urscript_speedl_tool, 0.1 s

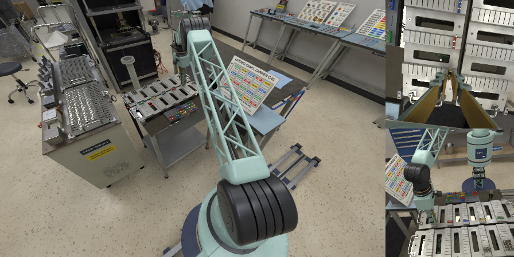R -84 726 1130, 0 100 0, -62 0 79, 13. Camera 795, 0 77 64, 100 0 0

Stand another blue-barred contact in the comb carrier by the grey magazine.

speedl(in_tool([0.003, -0.004, -0.055, 0.00, 0.00, 0.00]), a=5)
rq_move(237)
